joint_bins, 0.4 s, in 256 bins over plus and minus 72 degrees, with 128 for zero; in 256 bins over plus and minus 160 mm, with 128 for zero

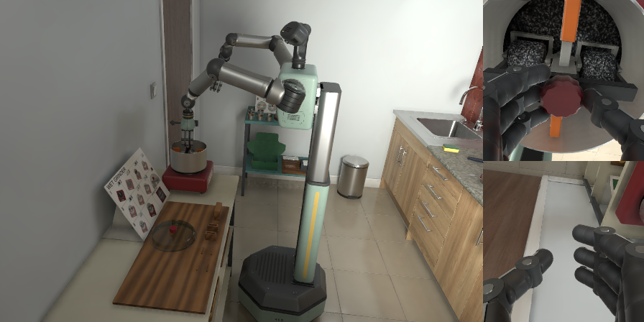R joints 140 62 -130 103 -76 17 22, 554 -395 466, 27 9 -96, -28 96 1, 19, tips 0 -19 145, 23 17 147, 0 18 147, -23 17 146. L joints 108 -5 -137 72 -47 31 -88, 605 1 250, 1 0 -100, 19 -98 0, 35, tips 0 26 145, 23 -21 146, 0 -27 147, -23 -20 145. Torso joints 876. Base. Camera 55 1762 1016, 13 -90 -43, -99 -16 5

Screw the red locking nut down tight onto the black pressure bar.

128 128 128 128 128 128 128 39 128 128 128 128 128 128 128 128 128 128 128 128 130 127 125 129 132 130 45 39 128 129 128 128 129 128 128 128 128 128 129 128 127 128 128 128
